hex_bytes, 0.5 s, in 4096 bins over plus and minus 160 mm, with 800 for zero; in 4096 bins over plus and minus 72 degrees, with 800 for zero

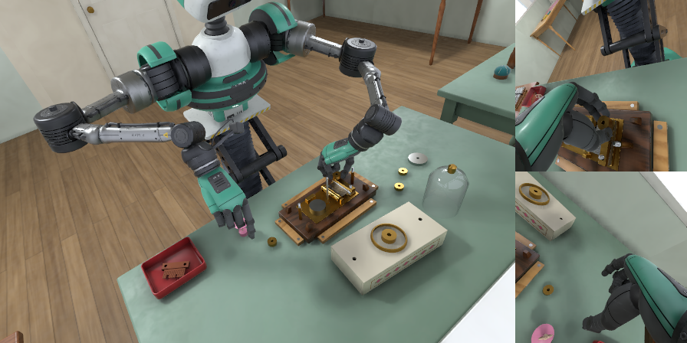R -127 525 458, -1 100 0, 57 0 -82, 54, tips 15 0 125, 15 94 125, 6 43 74, -10 40 66, -22 39 60. L 127 607 665, -1 100 0, 94 1 -35, 16, tips 15 -29 124, 24 -59 125, 6 -60 125, -10 -43 55, -22 -42 51. Base. Camera 674, -11 64 76, 99 16 0

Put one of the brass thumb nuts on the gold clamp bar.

8008008008008008006F28008008008008008008008008008008008008008008007FC7FC7F48027F58A9FEE8008008008008008008007F1808800800800800800800800800800
